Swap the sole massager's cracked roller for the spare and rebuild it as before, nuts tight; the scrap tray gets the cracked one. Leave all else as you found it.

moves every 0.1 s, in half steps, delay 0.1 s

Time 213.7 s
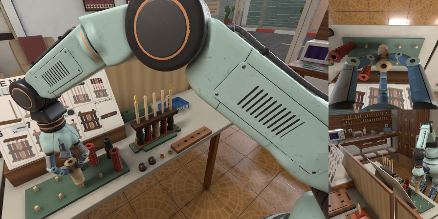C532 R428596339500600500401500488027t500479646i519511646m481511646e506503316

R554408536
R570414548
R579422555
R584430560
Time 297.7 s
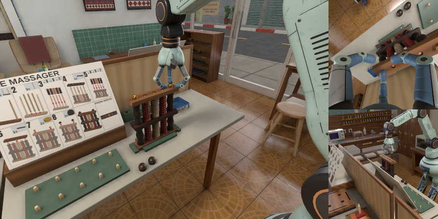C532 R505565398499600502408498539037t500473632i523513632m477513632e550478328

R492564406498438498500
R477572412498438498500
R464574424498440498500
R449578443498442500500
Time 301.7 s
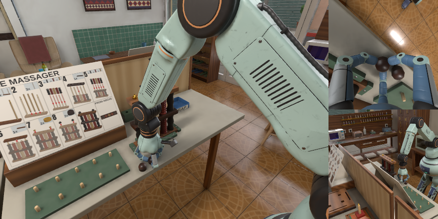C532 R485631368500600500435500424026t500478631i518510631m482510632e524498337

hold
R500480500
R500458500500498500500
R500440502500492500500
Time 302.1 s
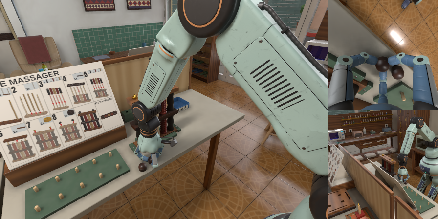C532 R485630368500600500435500424026t500478631i518510631m482510632e524497336

R503424504498484500500
R507406509498476500500
R512394514500472500500
R519390521500472500500
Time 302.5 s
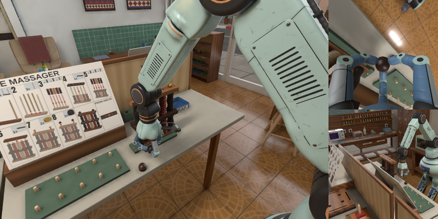C532 R486613369500600500444500417026t500478631i518510631m482510632e532488331

R529392530498474500500
R538398541498474500500
R544406550500474498500
R541412561500474498500
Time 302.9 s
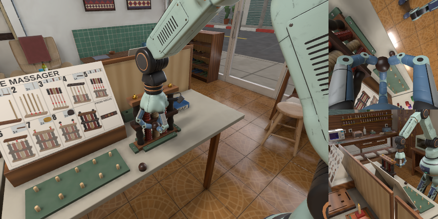C532 R493588377499600500464499407026t500478631i518510631m482510632e545478324

R536414567500474500500t500506497m509494494
R531418574500474500500
R524420579500474498500
R517424586500472498500
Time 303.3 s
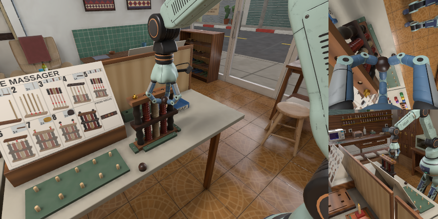C532 R500571389499600500481500402026t500478631i518510631m482510632e549477325

R513430589500472500500
R511446583500472500500i493495497
R507462576502470500500
R505494558502474500500
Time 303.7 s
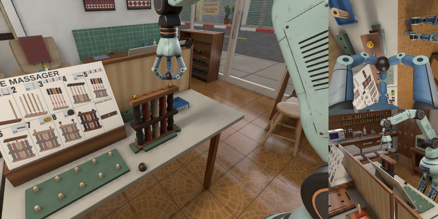C532 R504555408500600499502499400026t500478631i518510631m482510632e548482334

R504522538500480500500
R501538518500488500500
R499538506502494500500
R500526500
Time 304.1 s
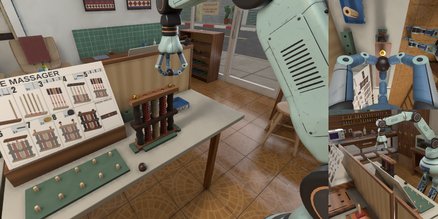C532 R505558417500600499517499401026t500478631i518510632m482510632e546487341

hold
Rm508493495
hold
hold
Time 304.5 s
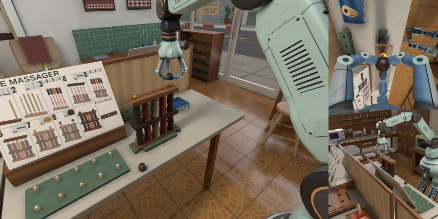C532 R505561417500600500518500402026t500478631i518510632m482510632e546488341

hold
hold
R498502500
R498508498
R500510498
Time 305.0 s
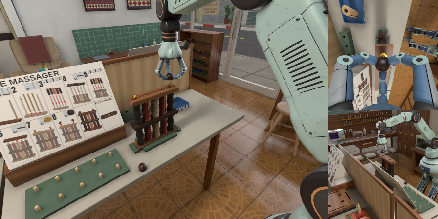C532 R505562417500600500518500402026t500478632i518510632m482509632e545488341

R502510498
R500512498
R500512498
R500510500
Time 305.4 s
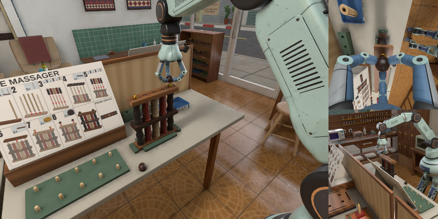C532 R505564416500600500518500402026t500478632i518510632m482509632e545488341

R500510500
R500512500
R500512500
R500500500
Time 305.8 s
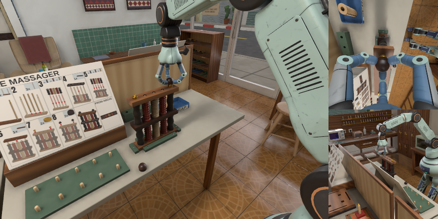C532 R505566416500600500518500402026t500478631i517509631m481509632e545488341

hold
hold
hold
hold
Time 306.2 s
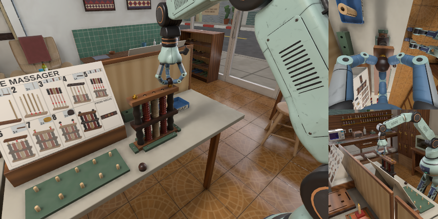C532 R505566416500600500518500402026t500478631i517509631m481509632e545488341

hold
R500490500
R500482500
R500480500
R500482500
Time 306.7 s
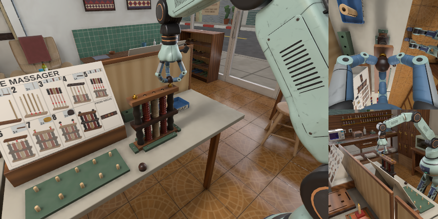C532 R505563416500600500518500402026t500478632i518509632m481509632e545488341

R500488500
hold
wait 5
R500502500
R500506500t500507496i494495496m508493494
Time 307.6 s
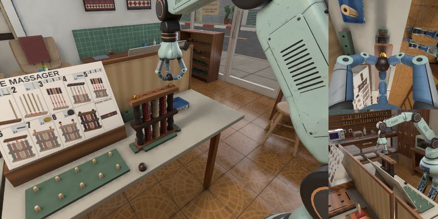C532 R505562416500600500518500402026t500478632i518509632m481509632e545487341

R502510500
R502512500
R500512500
R500512500
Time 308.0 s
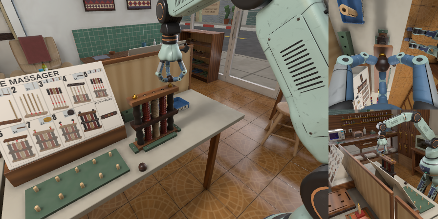C532 R505564416500600500518500402026t500478632i518509631m481509632e545487341

R500512500
R500510500
R500510500
R500510500
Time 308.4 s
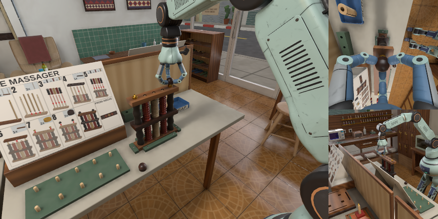C532 R505566416500600500518500402026t500478631i518509631m481509632e545488341

R500500500
hold
hold
hold
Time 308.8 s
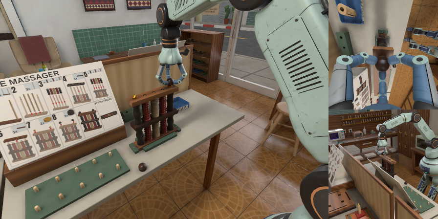C532 R505567416500600500518500402026t500477631i518509631m482509632e545488342

hold
hold
R500490500
R500480500
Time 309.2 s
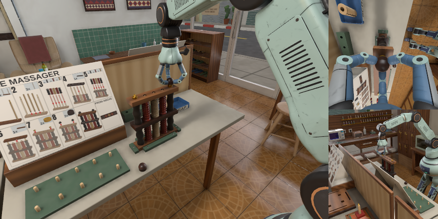C532 R505566416500600500518500402026t500477631i518509631m481508631e545488341

R500476500
R500480500
hold
R500496500
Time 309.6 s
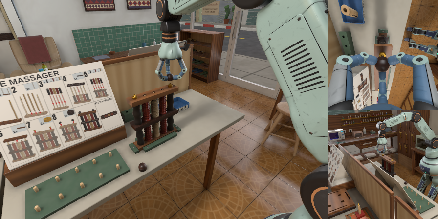C532 R505561416500600500518500402026t500477631i518509631m481508631e546487341

hold
hold
Rt500508495i494496497
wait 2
R500502500
R500508500
R498512500
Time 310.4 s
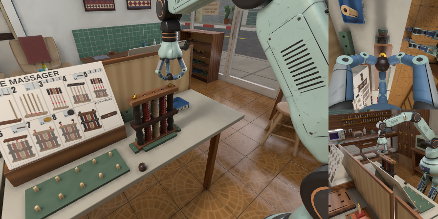C532 R505562416500600500518500402026t500478631i518509631m481509631e546487341

R498512500
R500510500
R500510500
R500512500
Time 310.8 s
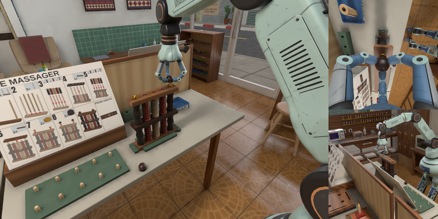C532 R505564416500600500518500402026t500478631i518509631m481509631e545488341

R500512498
R500512498
R500510500
R500500500
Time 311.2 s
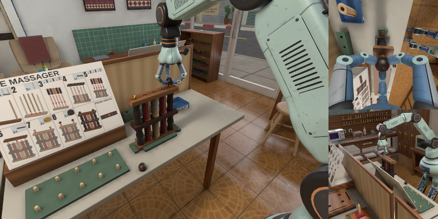C532 R505566416500600500518500402026t500478631i518509631m481509631e545488341

hold
hold
hold
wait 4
R500502500
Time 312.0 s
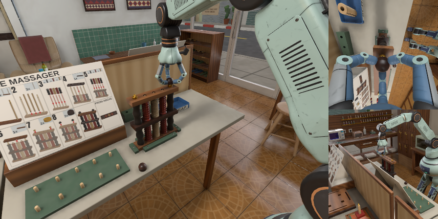C532 R505566416500600500518500402026t500478631i518509631m481509631e545488341

R500504500
hold
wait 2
R500502500
R500500500
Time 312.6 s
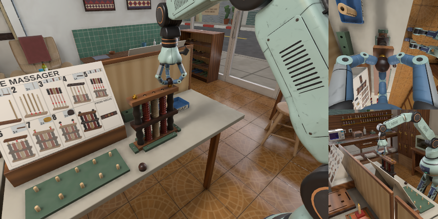C532 R505566416500600500518500402026t500478631i518509631m481509631e545488341

hold
R498498500
hold
R500500502
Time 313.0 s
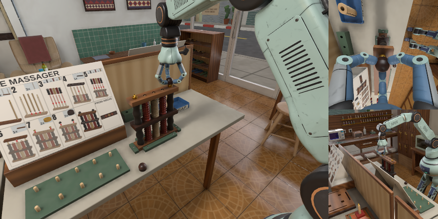C532 R504566416500600500518500402026t500478631i518509631m481509631e545488341

R500502502
R500504500
hold
R500504500
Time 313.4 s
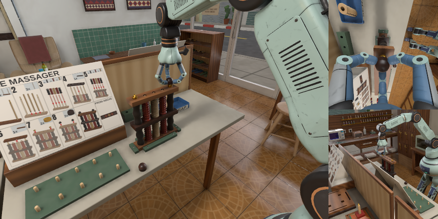C532 R504566416500600500518500402026t500478631i518509631m481509631e545488342

R500504498
R502502500
R502500502
R502500500
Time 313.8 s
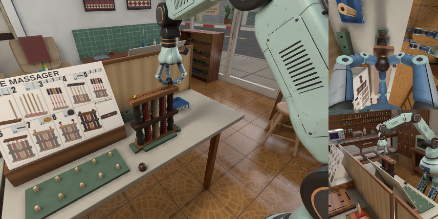C532 R505566416500600500518500402026t500478631i518509631m481509631e545488342

R504498497
hold
hold
R498502500
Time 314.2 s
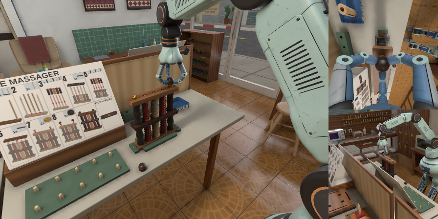C532 R505566416500600500518500402026t500478631i518509631m481509631e545488341

R498504500
R500504500
hold
R500504498
hold
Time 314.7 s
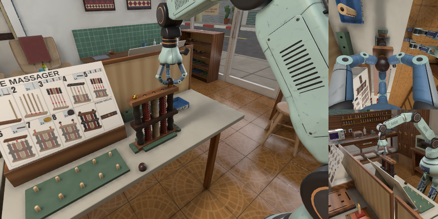C532 R505566416500600500518500402026t500478631i518509631m481509631e545488341

R500506500
hold
R498504500
hold
hold
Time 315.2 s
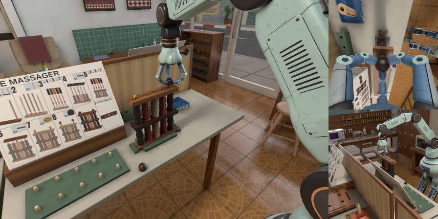C532 R505566416500600500518500402026t500478631i518509631m481509631e545488341

hold
R500500498
hold
R500502500
R500504500500500502500
hold
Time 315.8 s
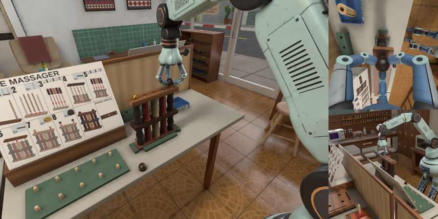C532 R505567416500600500518500402026t500478631i518509632m482509631e545488341

R500506498
hold
R500504500500500500500
hold
hold
R500504500500500500500
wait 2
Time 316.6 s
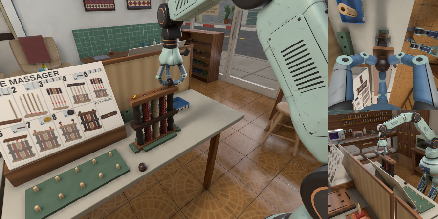C532 R505567416499600501518501402026t500478631i518509631m481509631e546487341

R500502500t500507497i494497497m507493495
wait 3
R502500500
hold
R500498498t500508496
R498498498
hold
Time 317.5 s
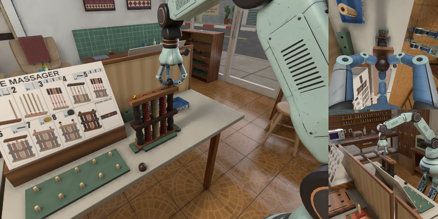C532 R505567416499600501518501402026t500477631i518509631m481508631e546487341

R498500500
R500502498
R500504498
R500506498
hold
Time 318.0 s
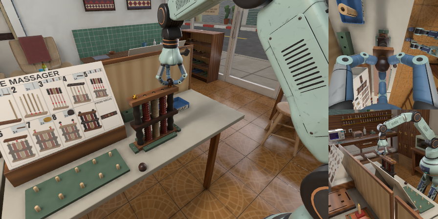C532 R505567416499600501518501402026t500477631i518509631m481508631e546487341

R500506500
hold
R500504500
hold
R498502500
R496500501
R498500500
R500498502
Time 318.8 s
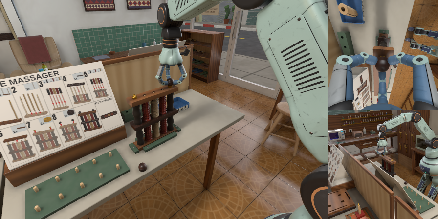C532 R505567416499600501518501402026t500478631i518509631m481508631e546487341

R498498500
hold
R500502498
hold
R500504500
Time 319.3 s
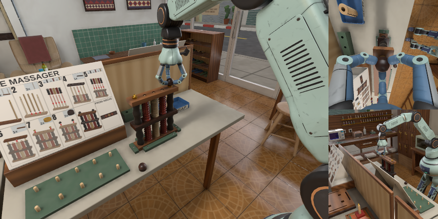C532 R505567416499600501518501402026t500478631i518509631m481508632e546487341

R500506500
hold
R500504500
R502500500
R504500499
hold
R504498497
R502498500
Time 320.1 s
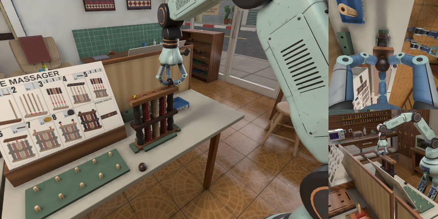C532 R505567416499600501518501402026t500478631i518509631m481508631e546487341

R500500502
R498502502
R500504502
R502506500
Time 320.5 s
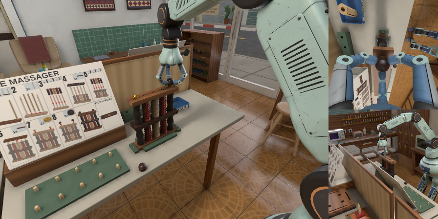C532 R505567416499600501518501402026t500478631i518509632m481508632e546487341

hold
R500506500
R498504500
Rt500507496i495496497m508494495
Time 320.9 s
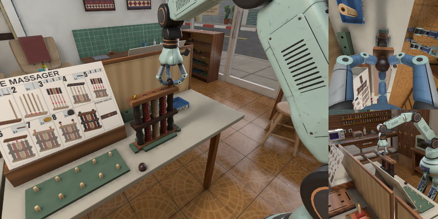C532 R505567416499600501518502402026t500478631i518509631m481508631e546487341

hold
hold
R501502496
R501500494
hold
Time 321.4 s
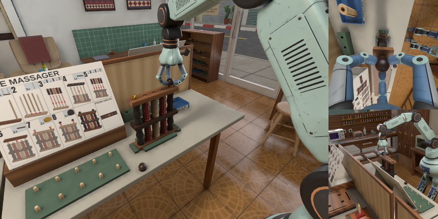C532 R505567416499600501518501402026t500478631i518509631m481508631e546487341

R495498497
R496498501
R498500500
hold
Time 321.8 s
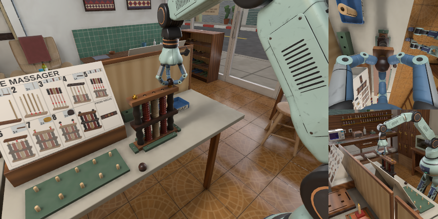C532 R505567416499600501518501402026t500477631i518509631m481508631e546487341

R500502498
R498504500
hold
R497504496
R495502497
R496500499
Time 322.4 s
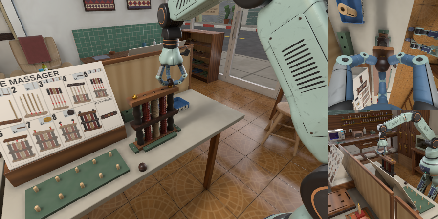C532 R505567416499600501518501402026t500477631i518508631m481508631e546487341

R498500500
R498502500
R498504500
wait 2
R496504501
R496502501
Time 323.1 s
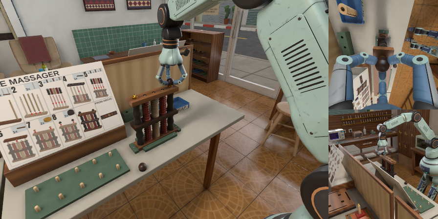C532 R505567416499600501518501402026t500477631i518508631m481508631e546487341

hold
R500502500
hold
R500504500
R498504500
R496502503
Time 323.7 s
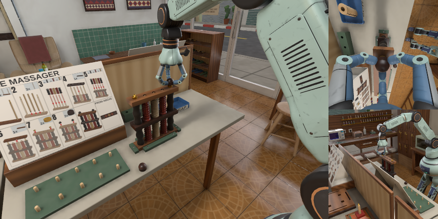C532 R505567416499600501518501402026t500477631i518509631m481508631e546487341

R495500505
hold
R500498500
hold
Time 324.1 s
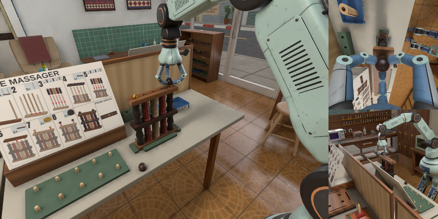C532 R504567417499600501518501402026t500477631i518508631m481508631e545488342

R500500502t500509495m508493495
R498502502
R500504500
R500506500t500507496
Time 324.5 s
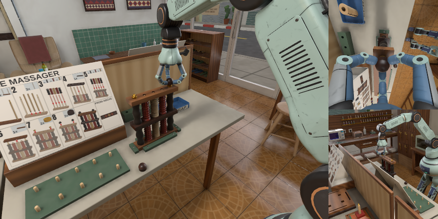C532 R505567417499600501518501402026t500478631i518509631m481509631e545488342

hold
hold
R504502501
hold
R504500501t500508495
